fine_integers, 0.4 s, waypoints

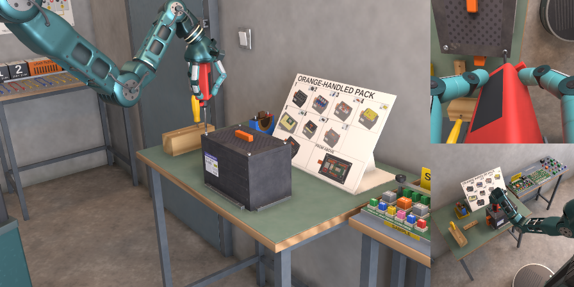R 579 -78 295, 2 2 -100, -69 72 0, 41, tips 0 -26 151, 25 14 150, -28 16 151. Base. Camera -454 -916 630, 74 58 -35, 60 -80 -7
57909,-7813,29472,-11610,28868,130,4134,0,-2619,15092,2479,1432,15031,-2779,1604,15135,0,0,0

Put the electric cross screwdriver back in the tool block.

57985,-7812,29892,-12590,28582,210,2658,0,73,13772,-1215,-365,12719,1224,-598,12538,11,0,4
